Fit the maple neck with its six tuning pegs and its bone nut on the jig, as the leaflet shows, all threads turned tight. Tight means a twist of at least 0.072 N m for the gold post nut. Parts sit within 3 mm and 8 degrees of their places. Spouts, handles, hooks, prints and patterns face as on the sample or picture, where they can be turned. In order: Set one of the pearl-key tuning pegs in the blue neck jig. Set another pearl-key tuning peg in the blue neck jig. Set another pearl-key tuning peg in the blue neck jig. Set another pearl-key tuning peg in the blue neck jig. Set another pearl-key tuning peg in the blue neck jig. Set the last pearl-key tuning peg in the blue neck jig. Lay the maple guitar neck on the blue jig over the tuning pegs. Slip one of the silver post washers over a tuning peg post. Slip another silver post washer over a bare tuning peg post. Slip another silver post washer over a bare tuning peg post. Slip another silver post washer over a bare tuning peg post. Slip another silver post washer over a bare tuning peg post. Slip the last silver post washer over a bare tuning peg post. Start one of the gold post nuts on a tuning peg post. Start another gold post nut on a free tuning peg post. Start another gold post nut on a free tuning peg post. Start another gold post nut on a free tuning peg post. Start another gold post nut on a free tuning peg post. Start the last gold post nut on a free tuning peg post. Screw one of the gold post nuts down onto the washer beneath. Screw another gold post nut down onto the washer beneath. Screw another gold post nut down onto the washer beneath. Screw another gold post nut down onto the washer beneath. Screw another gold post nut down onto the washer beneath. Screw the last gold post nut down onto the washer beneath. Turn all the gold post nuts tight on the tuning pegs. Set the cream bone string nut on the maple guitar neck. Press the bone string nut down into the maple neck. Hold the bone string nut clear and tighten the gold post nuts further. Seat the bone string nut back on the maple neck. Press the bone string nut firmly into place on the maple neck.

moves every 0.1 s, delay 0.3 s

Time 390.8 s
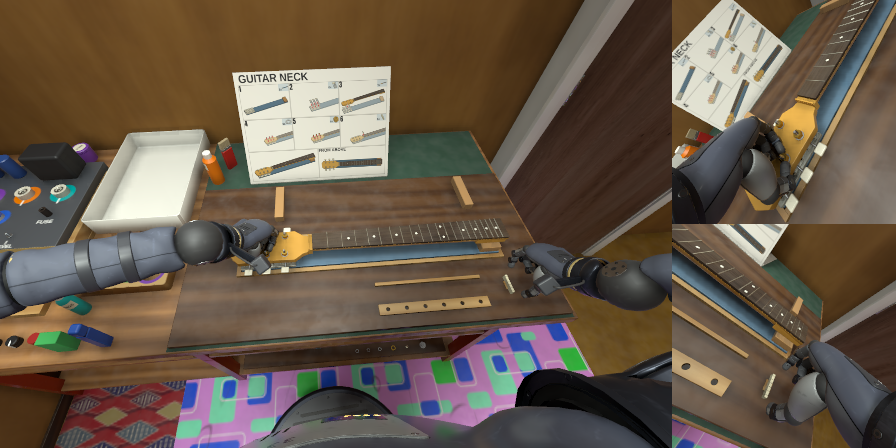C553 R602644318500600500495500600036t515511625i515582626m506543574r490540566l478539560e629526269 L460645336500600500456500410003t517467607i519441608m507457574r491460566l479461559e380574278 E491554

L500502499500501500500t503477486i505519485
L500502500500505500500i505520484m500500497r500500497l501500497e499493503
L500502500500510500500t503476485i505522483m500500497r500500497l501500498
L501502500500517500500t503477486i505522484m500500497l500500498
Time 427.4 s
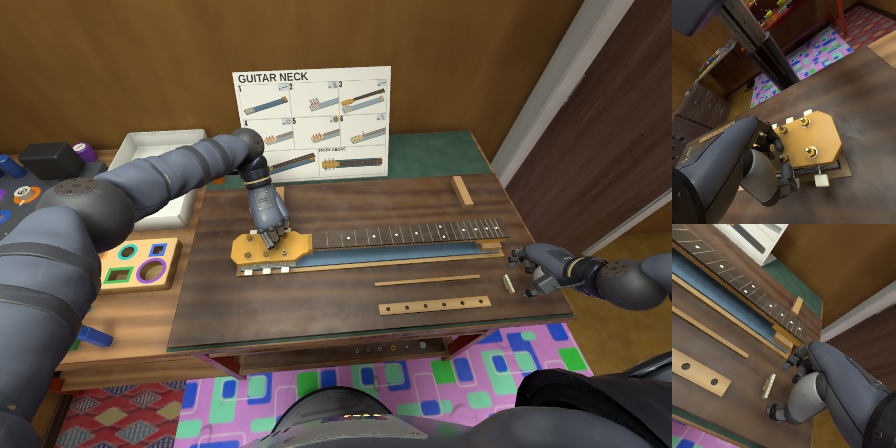C553 R602644318500600500495500600036t515511625i515582626m506543574r490540566l478539560e629525269 L460644347500600500464500593010t518470606i518435608m506456572r490460562l479461558e422570307 E491554

L498496500500471500500r500500502
L498499500500461500500e461497484
L498501500500454500500
L499501500500451500500
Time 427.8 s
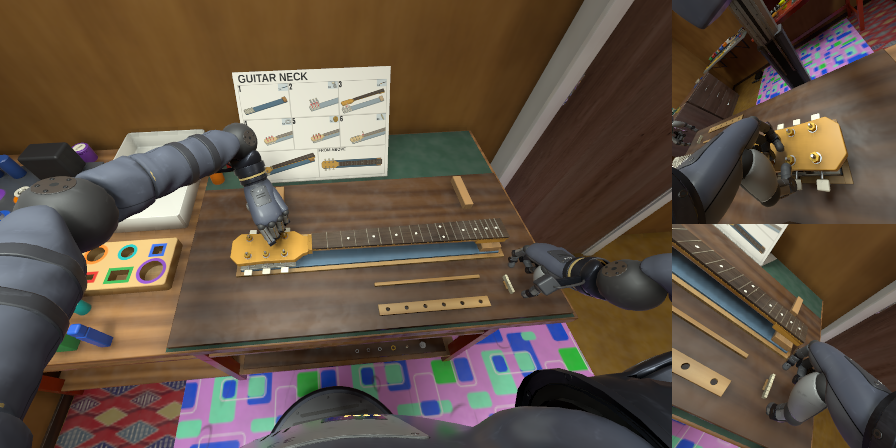C553 R602644318500600500495500600036t515511625i515582626m506543574r490540566l478539560e629525269 L460640347500600500437500578010t518470606i518436608m506456574r490460565l479461559e415568305 E491554

L499501500500450500500e456497472
L499500500501450500500
L499500500501452499500e468484479
L500501500501460499500
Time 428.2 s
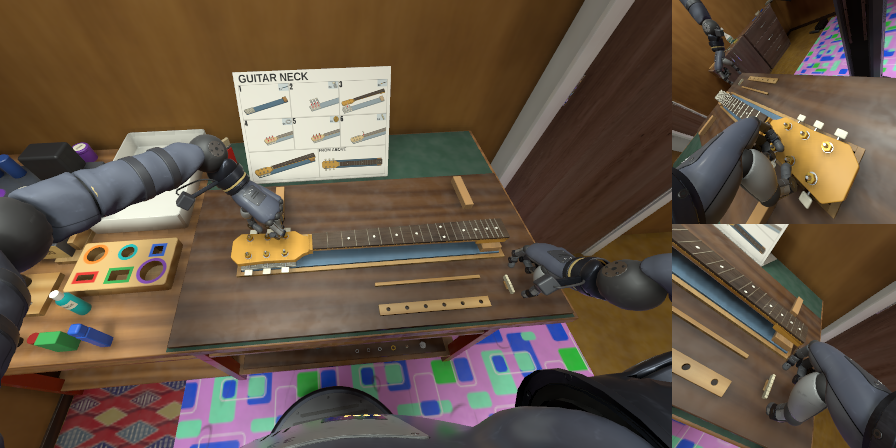C553 R602644318500600500495500600036t515511625i515582626m506543574r490540566l478539560e629526269 L460640347499600500401499517009t518470606i518436608m506456574r490460566l479461559e397568296 E491554

L500501500500466500500e488476494
L500501500500469500500
L499501500500472500500
L500501499500475499500e499484501
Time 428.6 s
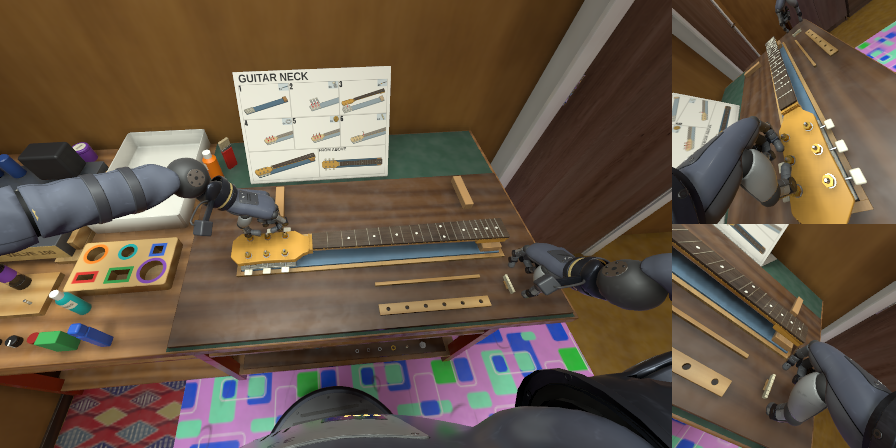C553 R602644318500600500495500600036t515511625i515582626m506543574r490540566l478539560e629525269 L460640348499600500406499466009t518470606i518436608m506456574r490460566l479461559e387560290 E491554

L501501499500477499500e495503495
L500501500500477500500e492523489
L498502501500475500500
L498506501500473500500
